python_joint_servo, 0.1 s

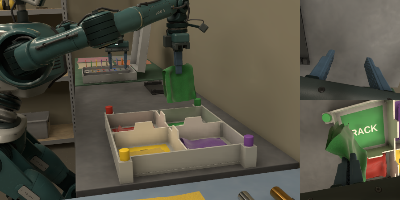R joints 110 41 -96 77 104 -100 37, 532 -251 196, 1 1 -100, 1 -100 -1, 3. L joints 108 74 -97 113 99 -98 -61, 392 349 125, -1 -1 -100, -99 17 1, 60. Torso joints 306. Base. Camera 232 -1376 401, 17 95 -25, 98 -19 -4
right.servo_j([1.926, 0.708, -1.677, 1.347, 1.812, -1.739, 0.639])
right.gripper.move(0.003)
left.servo_j([1.882, 1.291, -1.690, 1.966, 1.731, -1.707, -1.056])
left.gripper.move(0.060)
torso.move(0.306)
base.move(0.000, 0.000, 0.000)

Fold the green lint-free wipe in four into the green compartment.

right.servo_j([1.920, 0.718, -1.677, 1.321, 1.798, -1.742, 0.602])
right.gripper.move(0.005)
